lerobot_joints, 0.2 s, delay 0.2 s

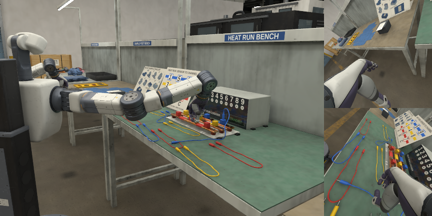R joints 90 111 -65 48 104 -106 -77, 136 -787 908, -13 -1 -99, 93 35 -13, 6, tips 17 32 106, 18 63 108, 6 43 74, -10 40 66, -21 39 59. L joints 89 36 -66 105 61 -96 60, 582 128 944, 0 0 -100, -100 0 0, 96, tips 15 12 123, 21 -106 124, 4 -106 125, -13 -107 122, -28 -104 102. Torso joints 512. Base. Camera -1006 -824 1252, 96 16 -23, 16 -99 0
{"right_j1.pos": 90.0, "right_j2.pos": 111.2, "right_j3.pos": -65.4, "right_j4.pos": 47.9, "right_j5.pos": 103.9, "right_j6.pos": -105.8, "right_j7.pos": -76.9, "right_grip.pos": 6, "right_thumb_x.pos": 17.1, "right_thumb_y.pos": 31.7, "right_thumb_z.pos": 106.3, "right_index_x.pos": 17.9, "right_index_y.pos": 62.5, "right_index_z.pos": 108.1, "right_middle_x.pos": 6.3, "right_middle_y.pos": 43.3, "right_middle_z.pos": 74.2, "right_ring_x.pos": -10.0, "right_ring_y.pos": 40.3, "right_ring_z.pos": 66.2, "right_little_x.pos": -21.5, "right_little_y.pos": 38.8, "right_little_z.pos": 59.1, "left_j1.pos": 88.8, "left_j2.pos": 36.3, "left_j3.pos": -66.1, "left_j4.pos": 104.8, "left_j5.pos": 60.7, "left_j6.pos": -96.4, "left_j7.pos": 60.4, "left_grip.pos": 100, "left_thumb_x.pos": 15.1, "left_thumb_y.pos": 12.0, "left_thumb_z.pos": 123.1, "left_index_x.pos": 21.1, "left_index_y.pos": -105.7, "left_index_z.pos": 124.2, "left_middle_x.pos": 4.0, "left_middle_y.pos": -106.2, "left_middle_z.pos": 125.3, "left_ring_x.pos": -12.5, "left_ring_y.pos": -106.9, "left_ring_z.pos": 121.5, "left_little_x.pos": -28.1, "left_little_y.pos": -104.4, "left_little_z.pos": 102.2, "t1.pos": 511.8, "forward.pos": 0.0, "left.pos": 0.0, "turn_left.pos": 0.0}

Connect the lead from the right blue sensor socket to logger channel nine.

{"right_j1.pos": 70.9, "right_j2.pos": 108.5, "right_j3.pos": -72.1, "right_j4.pos": 34.2, "right_j5.pos": 126.7, "right_j6.pos": -115.3, "right_j7.pos": -86.1, "right_grip.pos": 7, "right_thumb_x.pos": 17.2, "right_thumb_y.pos": 32.1, "right_thumb_z.pos": 106.6, "right_index_x.pos": 17.9, "right_index_y.pos": 62.4, "right_index_z.pos": 108.0, "right_middle_x.pos": 6.3, "right_middle_y.pos": 43.7, "right_middle_z.pos": 73.8, "right_ring_x.pos": -10.0, "right_ring_y.pos": 40.4, "right_ring_z.pos": 66.0, "right_little_x.pos": -21.2, "right_little_y.pos": 38.8, "right_little_z.pos": 59.1, "left_j1.pos": 88.8, "left_j2.pos": 36.3, "left_j3.pos": -66.0, "left_j4.pos": 104.8, "left_j5.pos": 60.8, "left_j6.pos": -96.5, "left_j7.pos": 60.3, "left_grip.pos": 100, "left_thumb_x.pos": 15.1, "left_thumb_y.pos": 12.0, "left_thumb_z.pos": 123.1, "left_index_x.pos": 21.1, "left_index_y.pos": -105.7, "left_index_z.pos": 124.2, "left_middle_x.pos": 4.0, "left_middle_y.pos": -106.2, "left_middle_z.pos": 125.3, "left_ring_x.pos": -12.5, "left_ring_y.pos": -106.9, "left_ring_z.pos": 121.5, "left_little_x.pos": -28.1, "left_little_y.pos": -104.4, "left_little_z.pos": 102.2, "t1.pos": 511.3, "forward.pos": 0.0, "left.pos": 0.0, "turn_left.pos": 0.0}
